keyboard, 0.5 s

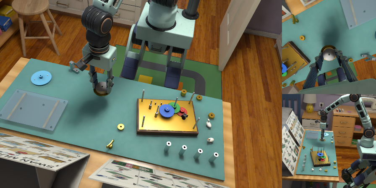R -90 656 545, 0 100 0, -94 0 35, 45. Base. Camera 772, 7 79 61, 100 -9 0

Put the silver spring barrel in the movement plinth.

> d103 r40 s39 e5 x9
